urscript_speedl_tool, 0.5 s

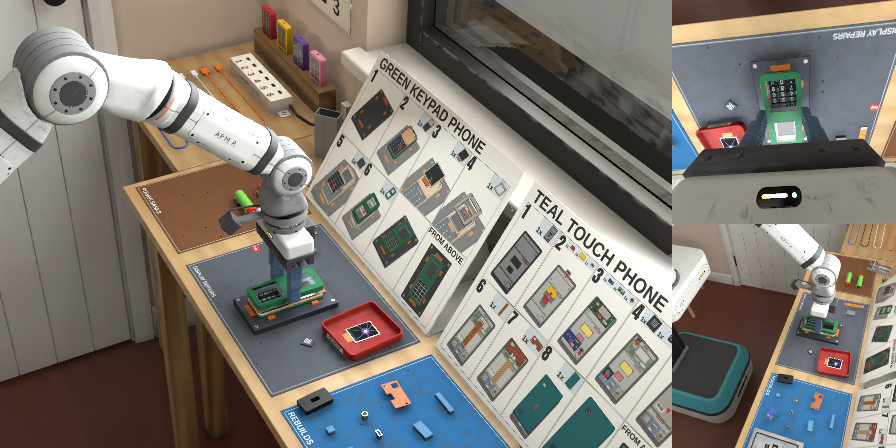R -70 1086 1276, -1 100 0, -47 0 89, 49. Camera 1133, 1 60 80, 100 -1 0

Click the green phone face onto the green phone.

speedl(in_tool([-0.001, 0.000, 0.024, 0.00, 0.00, 0.00]), a=5)
rq_move(162)
